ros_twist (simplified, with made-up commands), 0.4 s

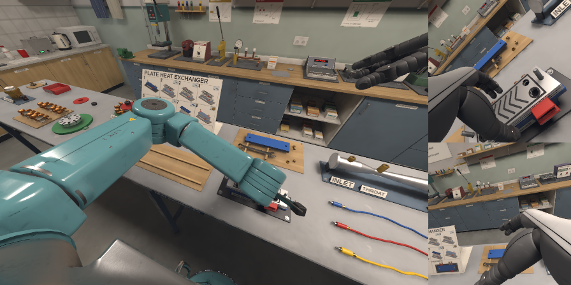R 456 -98 419, 14 78 -61, 97 -24 -9, 96, tips 15 -12 123, 21 106 124, 4 106 125. L 420 -11 65, 1 0 -100, -100 0 -1, 70, tips 15 -4 124, 21 -89 126, 4 -89 125. Base. Head 22 44. Camera 148 31 497, 67 27 -69, 38 -93 0

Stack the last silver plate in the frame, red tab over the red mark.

right_twist: {linear: {x: 0.000, y: 0.000, z: 0.000}, angular: {x: 0.00, y: 0.00, z: 0.00}}
right_gripper: {position: 0.096}
right_thumb: {thumb_x: 0.000, thumb_y: 0.000, thumb_z: 0.000}
right_index: {index_x: 0.000, index_y: 0.000, index_z: 0.000}
right_middle: {middle_x: 0.000, middle_y: 0.000, middle_z: 0.000}
left_twist: {linear: {x: 0.015, y: 0.079, z: 0.124}, angular: {x: -0.13, y: -0.10, z: 0.24}}
left_gripper: {position: 0.070}
left_thumb: {thumb_x: 0.000, thumb_y: 0.000, thumb_z: 0.000}
left_index: {index_x: 0.000, index_y: 0.000, index_z: 0.000}
left_middle: {middle_x: 0.000, middle_y: 0.000, middle_z: 0.000}
cmd_vel: {linear: {x: 0.000, y: 0.000}, angular: {z: 0.000}}
head: {pan: 0.00, tilt: 0.00}
